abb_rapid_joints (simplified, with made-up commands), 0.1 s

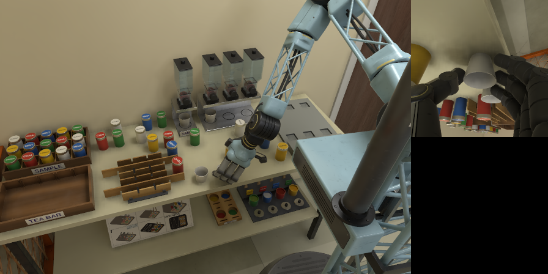R joints 2 68 40 136 -154 40 11, 414 356 44, 20 39 -90, -91 41 -3, 46, tips 0 -35 176, 30 31 178, 0 34 178, -30 32 178. Torso joints 609. Base. Camera -402 600 962, 73 -15 -66, -19 -98 1
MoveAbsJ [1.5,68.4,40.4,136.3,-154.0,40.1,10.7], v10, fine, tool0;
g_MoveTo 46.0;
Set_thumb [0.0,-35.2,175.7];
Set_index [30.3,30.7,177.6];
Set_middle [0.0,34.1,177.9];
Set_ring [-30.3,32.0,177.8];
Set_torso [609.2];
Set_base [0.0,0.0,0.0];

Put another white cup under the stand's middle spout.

MoveAbsJ [1.6,67.7,40.7,136.7,-153.5,39.8,10.7], v30, fine, tool0;
g_MoveTo 29.8;
Set_thumb [0.0,-27.9,173.9];
Set_index [30.3,28.2,177.0];
Set_middle [0.0,29.6,177.1];
Set_ring [-30.3,29.0,177.1];
Set_base [0.1,0.0,0.0];
